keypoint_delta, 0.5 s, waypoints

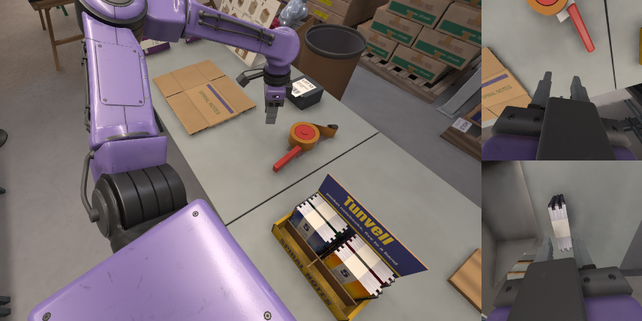R 725 482 -210, 0 100 1, 76 0 65, 37. L 89 484 508, -1 100 0, -3 0 -100, 37. Base. Head 52 55. Camera 681, 0 82 57, 100 0 0

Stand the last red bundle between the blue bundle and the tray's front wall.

R502532499483500486518499516 L500500500 B500500500
